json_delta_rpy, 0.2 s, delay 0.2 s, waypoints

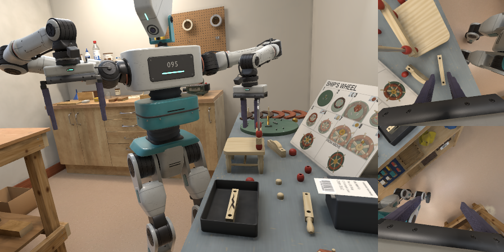R 285 -389 246, 0 0 -100, 0 -100 0, 128. L 325 249 109, 0 0 -100, -90 -44 0, 39. Base. Camera 1090 -437 392, -86 44 -25, 48 87 -9

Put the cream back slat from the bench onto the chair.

{"right": {"position": {"x": 0.1, "y": -0.2, "z": -0.2}, "rotation": {"roll": -0.1, "pitch": 0.0, "yaw": 0.0}}, "left": {"position": {"x": -3.9, "y": 2.2, "z": -41.0}, "rotation": {"roll": 0.4, "pitch": -0.1, "yaw": 1.6}}}
